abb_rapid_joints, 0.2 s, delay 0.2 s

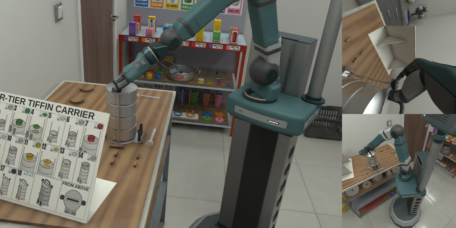R joints 35 9 122 -4 -56, 501 -331 1147, 8 -67 -74, 99 12 0, 20, tips 16 22 124, 15 70 126, 7 44 69. Torso joints 701. Base. Camera 1325 459 1620, -74 -51 -45, -59 80 6
MoveAbsJ [34.8,8.6,122.0,-4.5,-56.2], vmax, fine, tool0;
g_MoveTo 19.8;
Set_thumb [15.8,22.0,124.1];
Set_index [15.4,70.1,125.7];
Set_middle [6.7,43.6,69.5];
Set_torso [700.6];
Set_base [0.0,0.0,0.0];

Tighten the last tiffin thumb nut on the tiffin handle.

MoveAbsJ [35.5,10.1,116.6,5.4,-45.3], vmax, fine, tool0;
g_MoveTo 18.9;
Set_thumb [14.9,23.6,124.1];
Set_index [15.4,70.9,125.0];
Set_middle [6.7,43.6,73.9];
Set_base [0.1,0.0,0.0];
